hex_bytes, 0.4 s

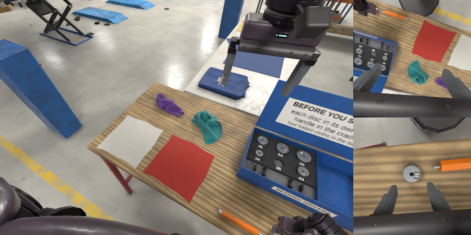R 371 689 61, 3 100 6, -87 0 49, 53. L 164 208 276, 0 100 0, -96 0 30, 110. Base. Head 17 49. Camera 759, 0 75 66, 100 0 0

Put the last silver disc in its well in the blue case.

88F8028F380C8B97FF8497F87FD803800800800000800800800800800
